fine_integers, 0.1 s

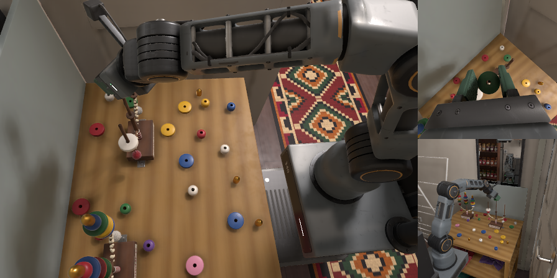R 610 -162 302, 57 -40 -71, -58 -82 0, 42. Base. Camera 478 187 716, -9 -43 -90, -99 9 6
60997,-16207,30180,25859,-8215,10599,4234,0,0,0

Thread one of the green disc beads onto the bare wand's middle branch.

61057,-16281,29473,25853,-8203,10625,3235,2,0,0
